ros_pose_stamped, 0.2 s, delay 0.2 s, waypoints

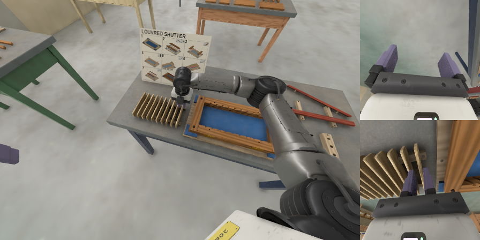R 549 -266 64, 0 0 -100, -76 -65 0, 18. L 501 323 290, 0 0 -100, 0 -100 0, 94. Base. Head -33 60. Camera 216 -36 588, 42 -27 -87, -55 -84 0
right_pose: {position: {x: 0.5489, y: -0.2660, z: 0.0636}, orientation: {x: 0.908, y: -0.419, z: -0.001, w: 0.001}}
right_gripper: {position: 0.0178}
left_pose: {position: {x: 0.5007, y: 0.3232, z: 0.2898}, orientation: {x: 1.000, y: 0.001, z: -0.001, w: 0.000}}
left_gripper: {position: 0.0940}
base: {forward: 0.0000, left: 0.0000, turn_left: 0.000}
head: {pan: -0.577, tilt: 1.046}

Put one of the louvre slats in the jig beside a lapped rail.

right_pose: {position: {x: 0.5503, y: -0.2663, z: 0.0427}, orientation: {x: 0.908, y: -0.420, z: 0.001, w: 0.001}}
base: {forward: 0.0000, left: 0.0001, turn_left: 0.000}
head: {pan: -0.572, tilt: 1.046}
